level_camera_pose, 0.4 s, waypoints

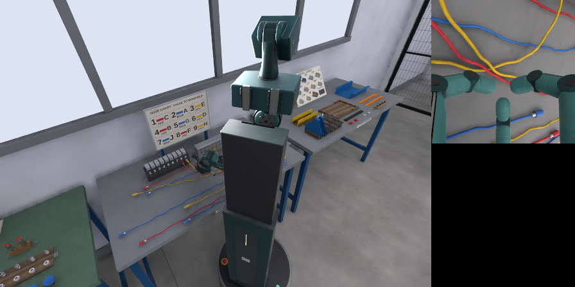R -117 961 967, 21 81 55, 95 -29 7, 21, tips 0 -19 136, 16 9 136, -17 10 136. Base. Camera 1030, -5 62 79, 100 8 0
R471740492521581555595471507021t500500500i500500500m500500500 B500500500

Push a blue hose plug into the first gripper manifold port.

R499745483542583537588472462021t500499500
